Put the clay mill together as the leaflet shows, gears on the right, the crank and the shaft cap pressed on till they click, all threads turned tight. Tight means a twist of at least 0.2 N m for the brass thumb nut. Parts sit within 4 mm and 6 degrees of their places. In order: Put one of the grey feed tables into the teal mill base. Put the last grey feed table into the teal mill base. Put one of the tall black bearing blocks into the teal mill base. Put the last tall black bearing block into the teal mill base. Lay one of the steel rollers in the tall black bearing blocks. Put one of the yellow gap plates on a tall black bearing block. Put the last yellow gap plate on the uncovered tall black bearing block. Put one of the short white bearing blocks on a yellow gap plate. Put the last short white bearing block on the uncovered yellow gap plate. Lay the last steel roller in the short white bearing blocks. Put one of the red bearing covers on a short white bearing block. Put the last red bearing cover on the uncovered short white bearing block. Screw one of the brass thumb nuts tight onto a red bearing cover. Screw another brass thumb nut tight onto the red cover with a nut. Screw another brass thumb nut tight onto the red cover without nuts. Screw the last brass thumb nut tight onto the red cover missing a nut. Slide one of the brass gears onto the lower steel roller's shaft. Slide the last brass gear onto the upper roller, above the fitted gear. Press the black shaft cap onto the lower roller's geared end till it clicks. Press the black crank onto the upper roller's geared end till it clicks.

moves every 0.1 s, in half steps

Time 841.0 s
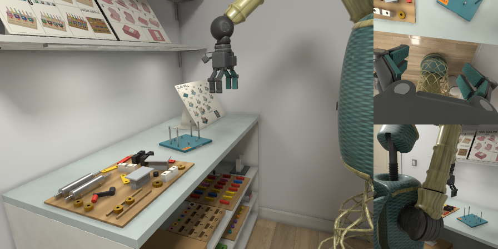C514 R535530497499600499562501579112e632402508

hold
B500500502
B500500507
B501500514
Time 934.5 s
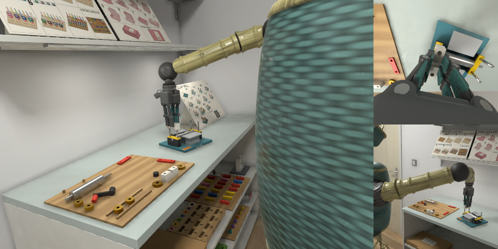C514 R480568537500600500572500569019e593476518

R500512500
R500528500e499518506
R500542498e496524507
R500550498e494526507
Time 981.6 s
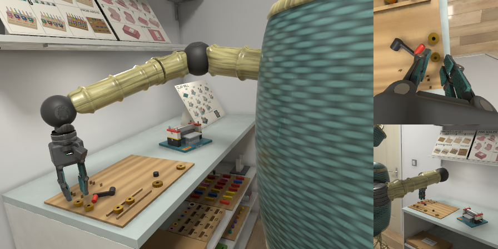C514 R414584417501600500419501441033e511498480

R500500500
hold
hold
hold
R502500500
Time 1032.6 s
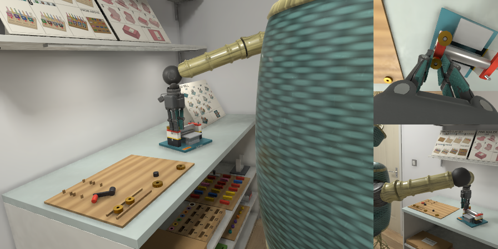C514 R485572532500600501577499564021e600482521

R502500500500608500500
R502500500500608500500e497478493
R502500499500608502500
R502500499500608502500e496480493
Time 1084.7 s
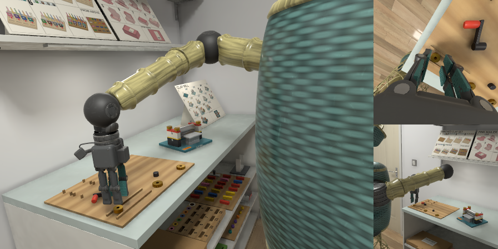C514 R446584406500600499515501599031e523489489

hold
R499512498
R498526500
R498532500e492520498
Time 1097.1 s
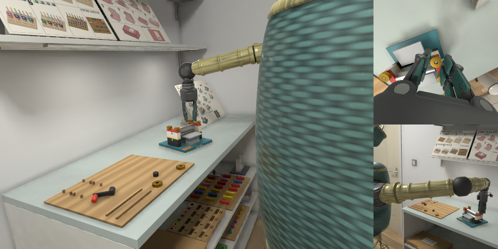C514 R502570566500600500597500523031e612493524

R500502498502398500500e503514503
R500500498500398500500
R500500500500398500500e501512502
R500498500500398500500
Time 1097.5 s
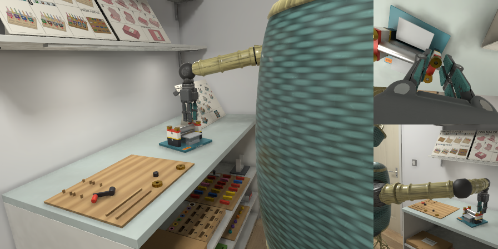C514 R502570566499600500555500584031e613496524

R500500498500398500500e501514502
R499500498502398500500
R498502500502398500500e501514502
R498498500500398500500
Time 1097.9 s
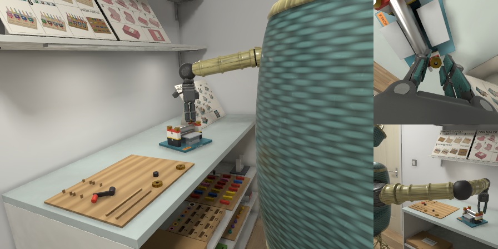C514 R502570566499600500481500598030e613498524

R500500498500398498500e498508501
R500500498502398500500
R499500498500398500500e500512502
R498498500500398500500
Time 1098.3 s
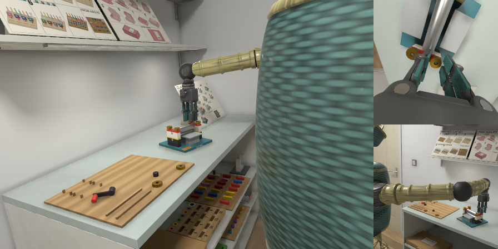C514 R502570566500600499419500558030e613500525

R498502500500398500500e502510500
R500500498502400500482
R500500498502428500500
R500498498500468500500
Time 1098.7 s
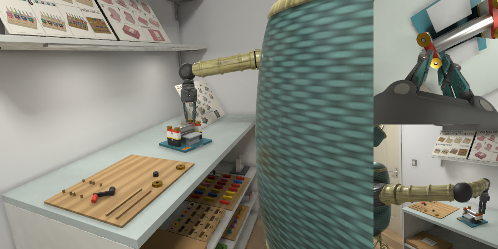C514 R502571566500600500400500494022e613501525

R499498498e498506501
Re502506500
R499498498500530500500
R499498498500572500500e498494500
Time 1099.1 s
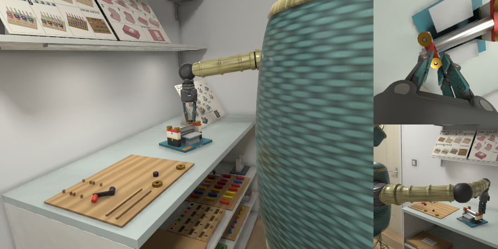C514 R502571566500600500400500500022e613501525

R499498498500596500500e500498500
R499498498500602500500
R499498498500602500500e496490499
R499498498500602500500
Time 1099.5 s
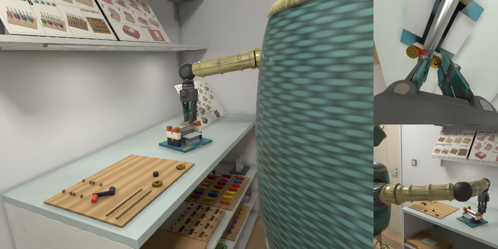C514 R502571566500600500426500567022e613499525

R499498498500602500500e498496500
R499498498500602500500
R499498498500602502500e500496500
R499498498500602502500
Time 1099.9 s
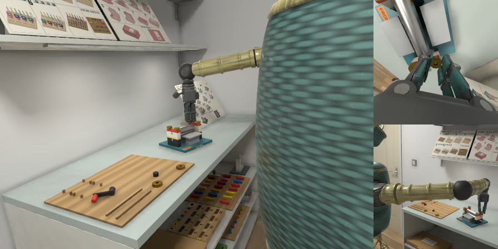C514 R502571566500600500493500600022e613498524

R499498498500602502500e502492499
R499498498500602500500
R499498498500602500500e496492499
R499498498500602502500
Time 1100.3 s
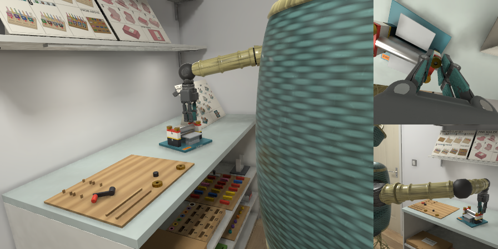C514 R502571566500600501563500577022e612495524

R499498498500602502500e500490498
R499498498500602502500e498494500
R499498498498602501500
R499498498500602502500e499488498
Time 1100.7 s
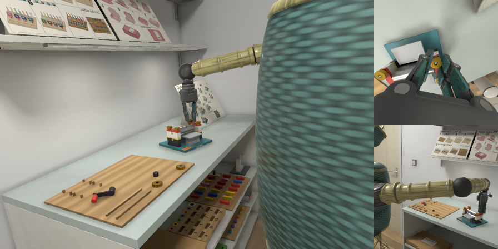C514 R502571566500600500599500512022e612493524

R499498498500602502500e500492498
R499498498500602500500
R499498498500602500500e499490498
R500498498500602500500
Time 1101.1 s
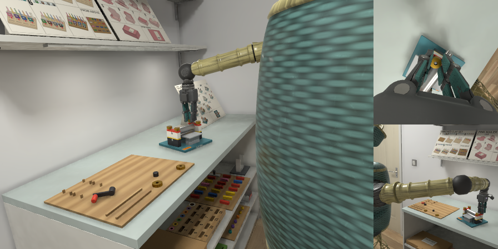C514 R502571566500600501580500440022e611491523

R500498498500602502500e500490498
R499498498500602502500
R500496498500602500500e499490498
R500496498500582500510
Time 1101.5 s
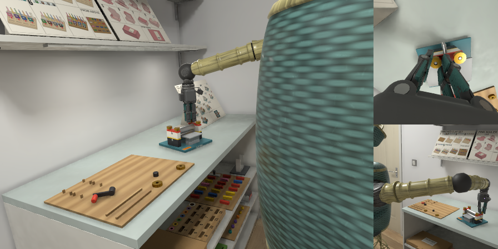C514 R502571566500600500516500401022e610488523

R500496498500544500509
hold
R500500500
hold
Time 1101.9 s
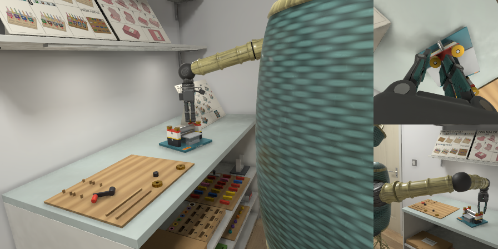C514 R502571566500600500497500400031e610487522

hold
hold
R500498498500458500500
R500500498500414500500e505514503
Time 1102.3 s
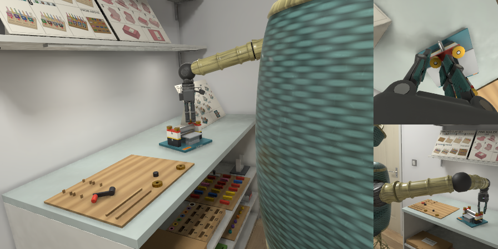C514 R502571566500600500509500400031e610487522

R498500500500398500500
R498500500500400500500e503514503
R496498499500398500500e503516503
R499500498500396500500
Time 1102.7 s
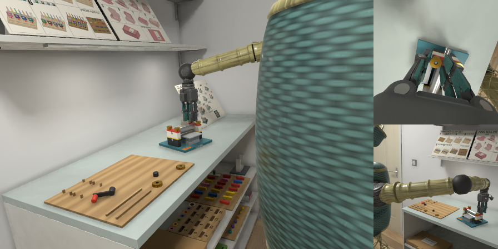C514 R502571566500600500575500434031e611491523

R500500498500398500500e505516503
R500498498502398500500
R500500498502398500500e503512503
R498498500500398500500
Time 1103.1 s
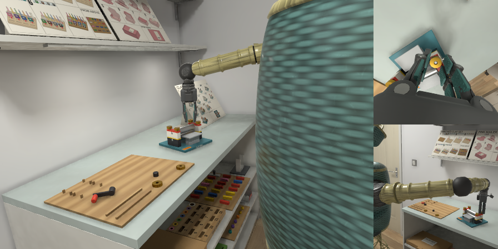C514 R502571566499600501600500505031e612493524

R498500500500398498500e501514502
R498498500500398500500
R500500498500400500500e506512501
R500498498500400500500
